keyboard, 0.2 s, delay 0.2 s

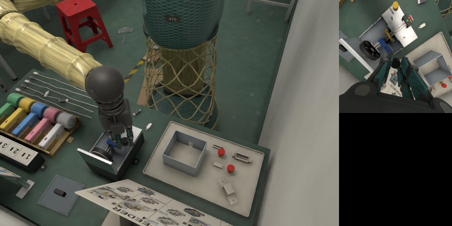R -164 640 398, 0 100 -1, 98 0 21, 21. Base. Camera 815, -3 79 61, 100 4 0

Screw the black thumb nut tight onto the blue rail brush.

> a6 f10 w2 q5 x10
